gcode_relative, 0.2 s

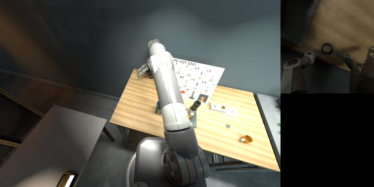R 784 113 851, 0 0 -100, -18 98 0, 57, tips 0 -41 175, 30 124 157, 0 39 178, -30 122 159. Base. Head 4 55. Camera 12 162 1606, 58 4 -82, 7 -100 0

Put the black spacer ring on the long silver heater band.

G91 G1 X0.1 Y-0.7 Z-8.6 A0.0 B0.0 C0.0 S57.1
